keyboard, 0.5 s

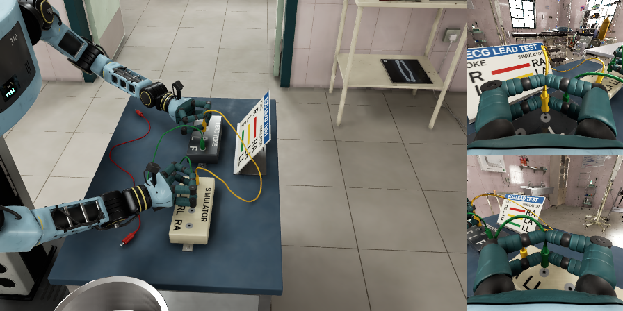R -89 710 758, 86 5 51, 51 0 -86, 0, tips 19 -6 108, 19 7 107, -19 11 107, -19 -11 107. L -76 709 987, 79 5 -62, -62 0 -79, 0, tips 19 5 108, 19 -6 109, -19 -11 107, -19 11 107. Base. Camera 806, 0 64 76, 100 0 0

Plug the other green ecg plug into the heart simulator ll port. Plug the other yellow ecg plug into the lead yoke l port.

R> d1 f1 w1 l1 L> f2 s1 l1
